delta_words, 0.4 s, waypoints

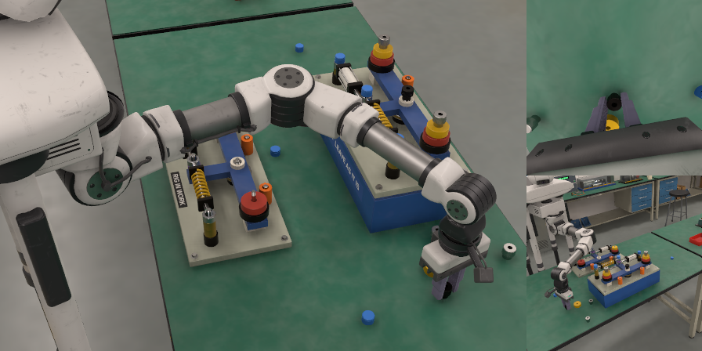R 320 1016 812, 0 100 0, -87 0 -49, 24. Base. Camera 1837, 0 67 74, 100 1 0

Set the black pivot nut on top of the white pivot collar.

R left 1 up 6 ccw 1 close 24 B500500500
